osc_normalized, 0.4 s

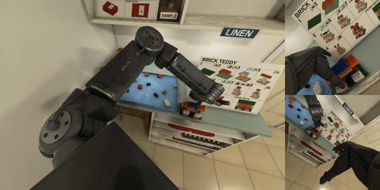R 351 -241 295, 0 0 -100, 92 39 0, 81, tips 13 -10 103, 18 89 104, 3 90 105, -11 90 102, -24 88 86. L 565 54 96, 2 -4 -100, -90 -43 0, 60, tips 13 10 103, 13 -89 104, 6 -36 62, -9 -34 55, -18 -33 50. Base. Head 43 49. Camera 110 52 540, 48 45 -75, 68 -73 0

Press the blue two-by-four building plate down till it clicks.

[0.000, 0.000, 0.000, 0.000, 0.000, 0.000, -1.00, 0.000, 0.000, 0.000, 0.000, 0.000, 0.000, 0.000, 0.000, 0.000, 0.000, 0.000, 0.000, 0.000, 0.000, 0.000, -0.050, -0.027, -0.006, 0.027, 0.006, -0.001, 0.24, 0.001, -0.111, 0.003, 0.000, 0.103, 0.005, 0.000, 0.000, 0.000, 0.000, 0.000, 0.000, 0.000, 0.000, 0.000, 0.000, 0.000, 0.000, 0.000, 0.000]
